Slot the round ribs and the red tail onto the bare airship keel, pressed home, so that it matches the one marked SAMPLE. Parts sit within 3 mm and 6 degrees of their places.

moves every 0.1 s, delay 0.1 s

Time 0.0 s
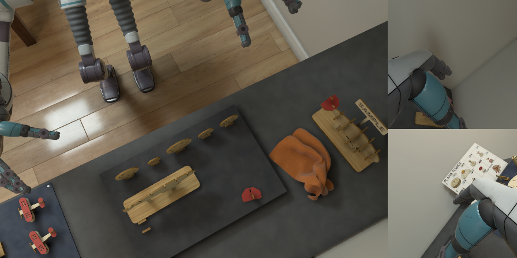C573 R413725296588525460458504409119t521486652i530630654m506630655e332815367 L549683367561524424422500437119t521513652i530370654m506370654e536623478

hold
Ri499500500m500498500
Ri497500500m500476498
Ri494500500m501446482
Ri493500499m502434454
Rm502454449
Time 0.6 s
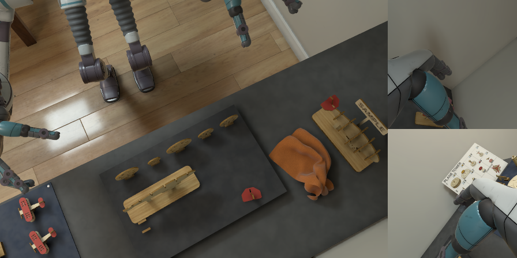C573 R413725296588525460458504409108t521486652i527630653m506601650e332815367 L549683367561524424422500437119t521513652i530370654m506370654e536623478

Rm502481465
hold
Rm500498492
Ri499499500m500500494
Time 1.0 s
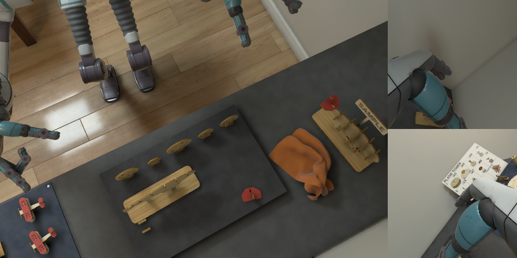C573 R413725296588525460458504409084t521486652i522626654m508555599e332815367 L549683367561524424422500437119t521513652i530370654m506370654e536623478

R500499500t500503501i499496501m500500496
R500498500t500507501i500494500
R500498500t500510501i500493499
Rt500510500i500492499
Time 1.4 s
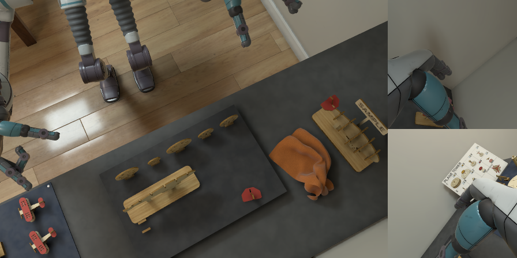C573 R413725296588525460458504409077t522490653i521620656m508554593e332815367 L549683367561524424422500437119t521513652i530370654m506370654e536623478

R500499500t500510500i500492499
Rt500510500i500491500
Rt500511500i500490500
Rt500511500i500489500
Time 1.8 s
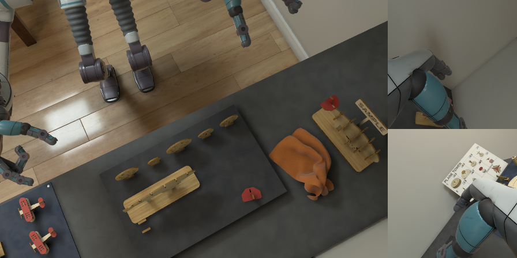C573 R413724296588525460458504409058t522503653i521608654m508554593e332814366 L549683367561524424422500437119t521513652i530370654m506370654e536623478

Rt500511500i500489500
Rt500511500i501489500
Rt500510500i501490500
Rt500510500i500495500
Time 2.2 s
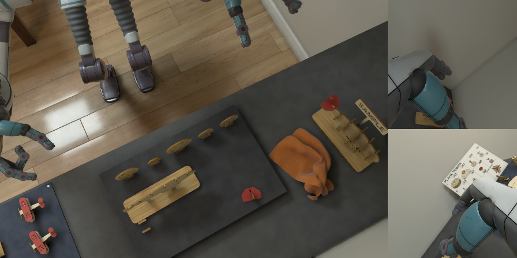C573 R413724296588525460458504409037t522517653i522594655m508554593e332814366 L549683367561524424422500437119t521513652i530370654m506370654e536623478

R500497500t500504500i500499500e506500500 L500497500
R500490501t500506499i501492499m500500498e516497501 L500490501e503494501
R500481501t500499500i500498500m500501500e522490501 L500481502e505487502
R500474501t500502500m500500501e524484500 L500475502499500500500e504482503
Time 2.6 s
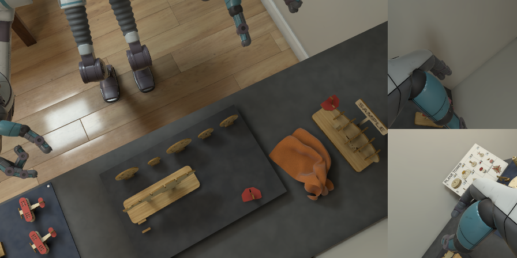C573 R412722297588525460458504409025t521526653i522588654m508554593e335814366 L549681367561524424422500437119t521513652i530370654m506370654e536623479

R500469500499500500500t500504500i500497500m500500501e523479496 L500470501e502480504
R500473500t501514497i502486497m500500496e519480498 L500473500e501480503
R500477500t500501500i500501500m500500499e515481500 L500476499e500480502
R500480500m500500501e513482502 L500480499e500480500
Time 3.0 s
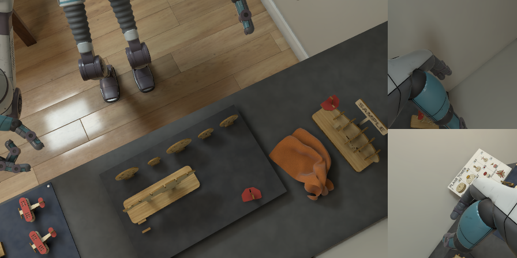C573 R412710297588525460458503409012t522534652i524578653m509554591e345804365 L549669367561523424422499437119t521513652i530370654m506370654e537613481

R500478499e514481501 L500479500e500480500
R500479499e515481502 L500479500e500480500
R500481500e516483504 L500481499e500480499
R500488500501500500500e516488510 L500487499501500500500e501481495
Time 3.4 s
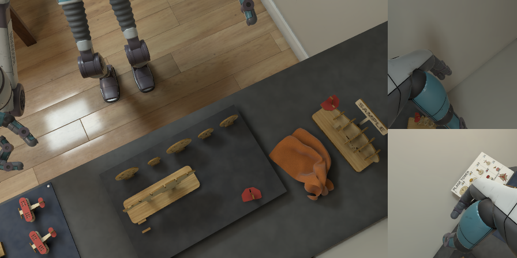C573 R412702297588524460458503409021t521529653i523587654m509554593e349799366 L549661367561523424422499437119t521513652i530370654m506370654e537607481

Re515494510 L500494498e502487495
R501500499
hold
hold
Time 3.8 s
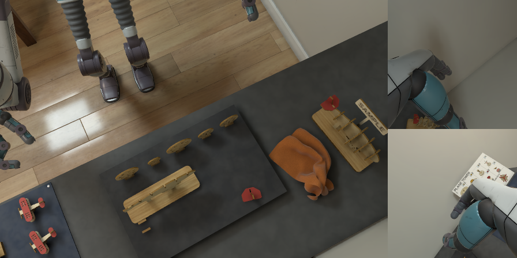C573 R413700296588525460458504409022t521529653i523587654m509554593e355796369 L549658366561524425422500437119t521513652i530370654m506370654e537601479

L500499501
hold
R501500500500500501500
R503501500500499502500
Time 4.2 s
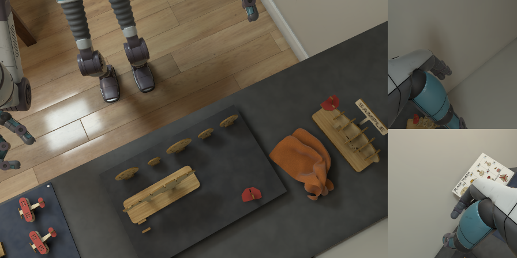C573 R413699297588525460458504409022t521529653i523587654m509554593e355796369 L549658367561524425422500437119t521513652i530370654m506370654e537602479

R507502500499498503500e502498498
R511503500499496504500e503498497
R515504500499494506500e503497495
R518505501498492508500e502495494
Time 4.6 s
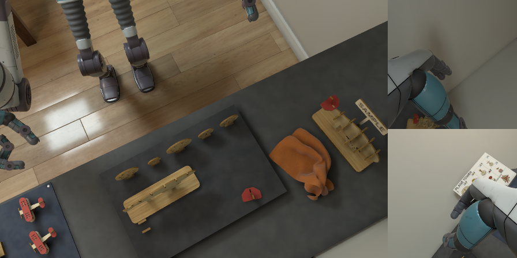C573 R415700297588528463461502408022t521529653i523587654m509554593e355795368 L549658367561524425422500437119t521513652i530370654m506370654e537602479

R521506502498490510500e502495493
R524507502497489511500e503494492
R526508503497488512500e503493491
R529511504496486513500e503493490
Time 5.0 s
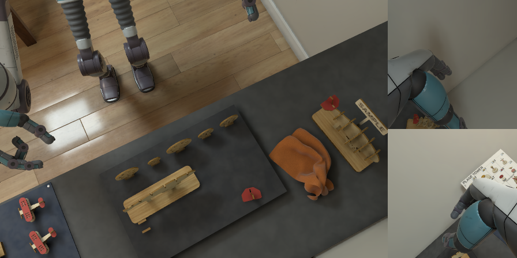C573 R425704298588541475475493403022t521529653i523587654m509554593e357793364 L549658367561524425422500437119t521513652i530370654m506370654e537601479

R531512505495484514500e503492489
R533513507494482516500e504491488
R533514509494481517500e504489487
R533516510493479517500e504488487
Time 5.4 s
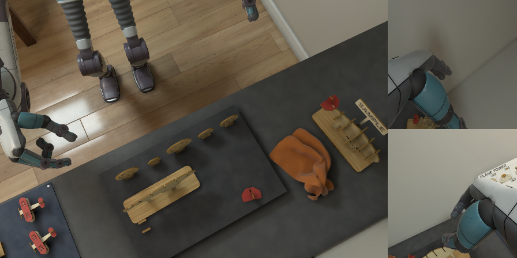C573 R436709300583555489496485401022t521529653i523587654m509554593e358790361 L549658367561524425422500437119t521513652i530370654m506370654e537602479

R534518512492477517500e504489487
R533518513491475517500e505487486
R532519514490474518500e505486485
R531520514489473517500e505485485
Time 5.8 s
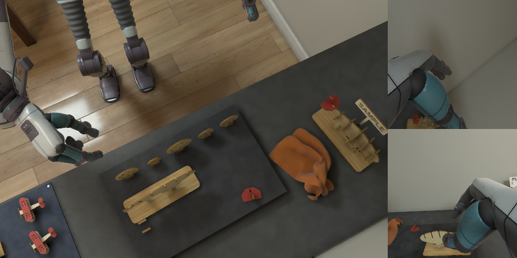C573 R449717306567574505531478408022t521529653i523587654m509554593e359785355 L549658367561524425422500437119t521513652i530370654m506370654e537602479

R529521515489471517500e505485485
R526522516489470516500e505484485
R524522516488469515500e505483485
R522523515488468514500
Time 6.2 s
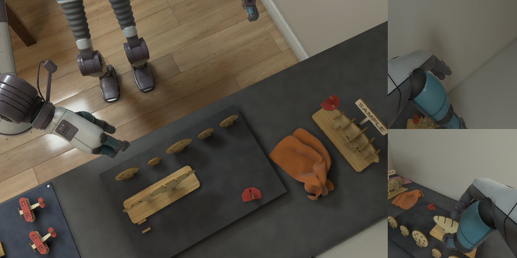C573 R461727313540590514574478436022t521529653i523587654m509554593e362777348 L549658367561524425422500437119t521513652i530370654m506370654e537601479

R520522514489466513500
R517522513489465512500
R515522512490465511500e505480485
R513521511490465509500e503479484
